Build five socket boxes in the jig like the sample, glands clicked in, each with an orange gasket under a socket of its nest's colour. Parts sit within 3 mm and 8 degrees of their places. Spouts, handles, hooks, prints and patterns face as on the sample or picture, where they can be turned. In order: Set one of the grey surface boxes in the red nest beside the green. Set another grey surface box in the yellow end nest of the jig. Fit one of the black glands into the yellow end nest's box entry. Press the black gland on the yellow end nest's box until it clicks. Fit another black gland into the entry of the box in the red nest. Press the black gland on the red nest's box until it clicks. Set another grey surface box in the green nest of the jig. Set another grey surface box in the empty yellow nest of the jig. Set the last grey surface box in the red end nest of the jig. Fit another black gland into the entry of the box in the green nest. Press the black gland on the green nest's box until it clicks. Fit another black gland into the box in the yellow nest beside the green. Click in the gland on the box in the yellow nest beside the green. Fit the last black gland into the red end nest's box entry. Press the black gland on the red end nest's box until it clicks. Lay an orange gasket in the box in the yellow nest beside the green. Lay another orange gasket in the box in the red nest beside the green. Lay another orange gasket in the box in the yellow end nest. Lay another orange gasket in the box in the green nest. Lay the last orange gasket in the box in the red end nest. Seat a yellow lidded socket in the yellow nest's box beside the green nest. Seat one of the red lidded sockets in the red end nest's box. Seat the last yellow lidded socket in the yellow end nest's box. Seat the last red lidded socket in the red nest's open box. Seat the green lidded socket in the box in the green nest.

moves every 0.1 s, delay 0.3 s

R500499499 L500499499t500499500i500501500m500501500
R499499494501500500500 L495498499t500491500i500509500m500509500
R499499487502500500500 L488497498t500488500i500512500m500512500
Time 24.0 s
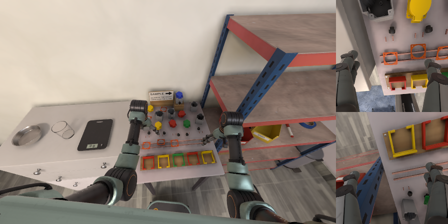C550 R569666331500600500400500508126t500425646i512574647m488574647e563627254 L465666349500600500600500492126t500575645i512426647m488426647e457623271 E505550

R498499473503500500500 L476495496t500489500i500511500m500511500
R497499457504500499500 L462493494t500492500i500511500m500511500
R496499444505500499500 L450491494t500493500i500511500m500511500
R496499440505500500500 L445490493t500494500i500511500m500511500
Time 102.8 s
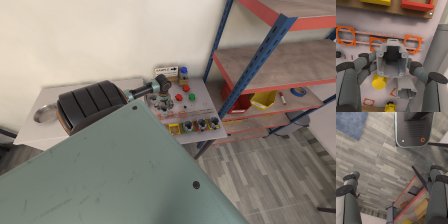C557 R565672203501600500437500578126t500425646i512574647m488574647e509609147 L492675371500600500403500477049t500533645i512467646m488467647e429606324 E551557

L521493459501502497500
L523492452501503496500
L523492450501503495500
L520494457500502496500
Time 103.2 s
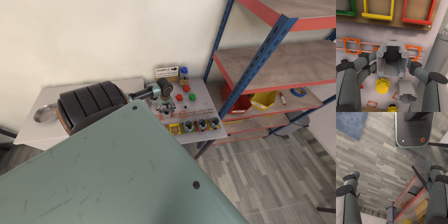C557 R565672203501600500437500578126t500425646i512574647m488574647e509609147 L498673359503600501402503479049t500533645i512467646m488467647e428609318 E551557

L517497466500502497500
L511501478500502498500
L506503487
L503503494500500499500
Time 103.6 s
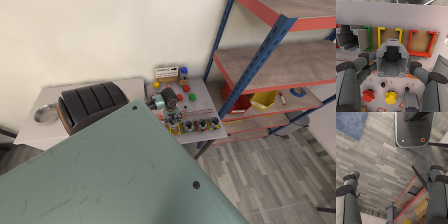C557 R565672204501600500437500578126t500425646i512574647m488574647e509609147 L507671342510600502402510483049t500533645i512467646m488467647e432618303 E551557

L501503498
hold
hold
hold
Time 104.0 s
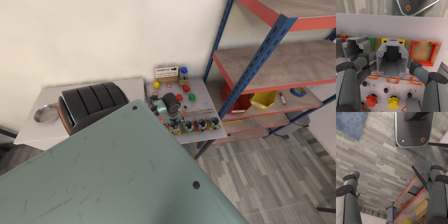C557 R565672203501600500437500578126t500425646i512574647m488574647e509609147 L509672338511599502402511484049t500533645i512467646m488467647e434620298 E551557

hold
hold
L500500500
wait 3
L501505500
L502510501
L502511501499500500500
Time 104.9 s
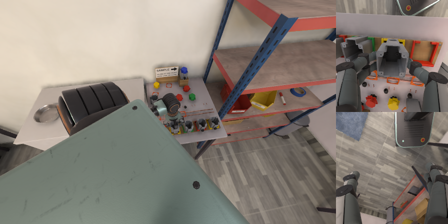C557 R565672203501600500437500578126t500425646i512574647m488574647e509609147 L509672338511599502402511484049t500533645i512467646m488467647e434620298 E551557

L501510501
L499508502
L498506502
L498504501
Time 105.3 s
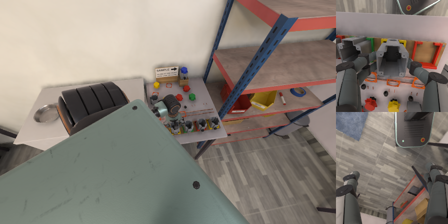C557 R565672203501600500437500578126t500425646i512574647m488574647e509609147 L510677339511599501402511484049t500533645i512467646m488467647e436621297 E551557

L498503500500500501500
L500503500500500504500
L503504500500500507500
L504505500499500507500
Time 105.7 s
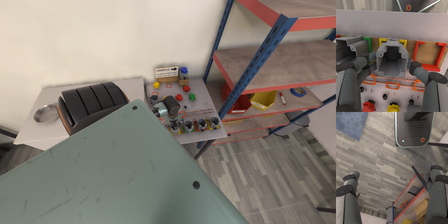C557 R565672203501600500437500578126t500425646i512574647m488574647e509609147 L509679339511599501402511484049t500533645i512467646m488467647e436621296 E551557

L504504500499500506500
hold
hold
hold
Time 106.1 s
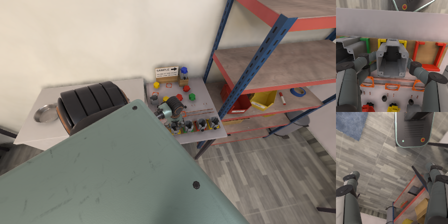C557 R565672204501600500437500578126t500425646i512574647m488574647e508609147 L510681339502600499401502484048t500533645i512467646m488467647e444625294 E551557

hold
hold
Lt500493499i500506499m500506499
Lt500499500i500501500m500501500
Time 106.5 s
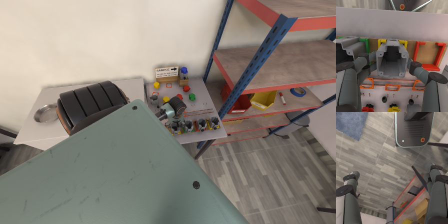C557 R565672203501600500437500578126t500425646i512574647m488574647e509609147 L510682339500600500401500484049t500533645i512467646m488467647e445625294 E551557

Lt500502500i500498500m500498500
Lt500503500i500497500m500497500
Lt500504500i500496500m500496500
Lt500505500i500496500m500496500
hold
Lt500502500
L500495499
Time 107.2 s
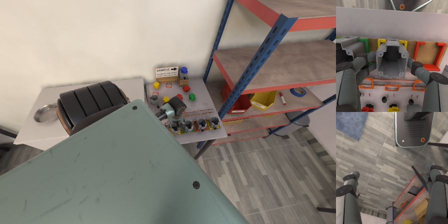C557 R565672203501600500437500578126t500425646i512574647m488574647e509609147 L510682339501600499401500484058t500538645i512463646m488463647e445625294 E551557

L500488499
L500483500
L500481501500499500500
L496484507500494501500
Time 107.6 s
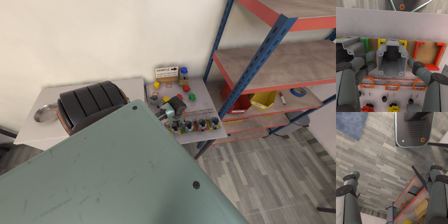C557 R565672203501600500437500578126t500425646i512574647m488574647e509609147 L510679339500600500401500484061t500540645i512462646m488462647e445625294 E551557

L490490516500488502500
L484494527500480503500
L478497536500472504500
L474498542500468504500
